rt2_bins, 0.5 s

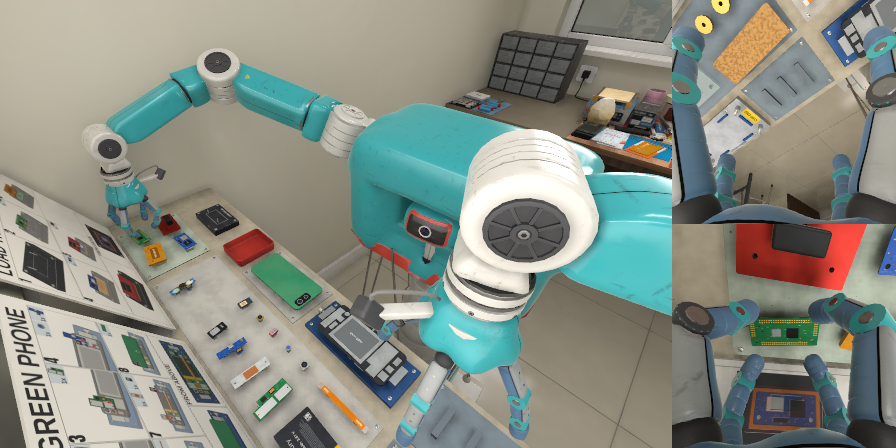R 457 -591 43, 1 1 -100, 67 74 1, 51, tips 0 -33 123, 32 0 123, 0 32 123, -32 0 123. L 416 167 238, 0 0 -100, 0 -100 0, 126, tips 0 73 123, 73 0 123, 0 -73 123, -73 0 123. Base. Camera 622 195 565, -59 -52 -62, -67 74 2

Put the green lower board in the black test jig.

0 137 129 113 128 128 128 151 128 128 128 128 128 128 128 128 128 128 128 128 128 128 128 128 128 128 0 128 128 128 128 128 128 128 128 128 128 128 128 128 128 128
